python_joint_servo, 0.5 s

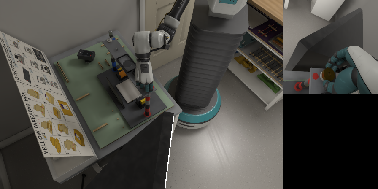R joints 43 19 90 30 -97 -13, 589 -318 1109, 0 1 -100, 95 31 0, 24, tips 14 28 124, 24 67 125, 6 67 125, -10 40 62, -21 40 56. Torso joints 447. Base. Camera 1141 -214 1948, -51 -12 -85, -22 97 -1
arm.servo_j([0.743, 0.340, 1.577, 0.532, -1.691, -0.222])
arm.gripper.move(0.024)
arm.move_thumb(0.014, 0.028, 0.124)
arm.move_index(0.024, 0.067, 0.125)
arm.move_middle(0.006, 0.067, 0.125)
arm.move_ring(-0.010, 0.040, 0.062)
arm.move_little(-0.021, 0.040, 0.056)
torso.move(0.447)
base.move(0.000, 0.000, 0.000)

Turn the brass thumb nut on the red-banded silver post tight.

arm.servo_j([0.784, 0.030, 1.433, -0.434, -1.726, 0.642])
arm.gripper.move(0.009)
arm.move_thumb(0.016, 0.039, 0.121)
arm.move_index(0.023, 0.063, 0.124)
arm.move_middle(0.006, 0.062, 0.123)
arm.move_ring(-0.010, 0.041, 0.057)
arm.move_little(-0.021, 0.040, 0.052)
